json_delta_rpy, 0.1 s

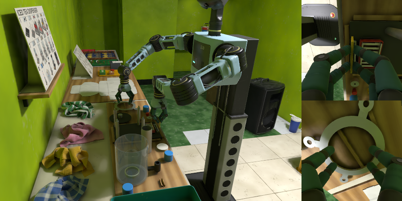R 475 -373 841, 0 0 -100, 86 -51 0, 61, tips 19 -39 131, 19 39 131, -19 39 131, -19 -39 131. L 335 13 886, 0 1 -100, 100 -1 0, 0, tips 19 8 130, 19 -7 131, -19 -8 131, -19 7 131. Base. Camera 640 1082 1484, -21 -89 -40, -97 23 2

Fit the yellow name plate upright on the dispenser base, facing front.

{"right": {"grip": 0.56}, "left": {"position": {"x": 0.7, "y": -2.0, "z": -5.5}}}
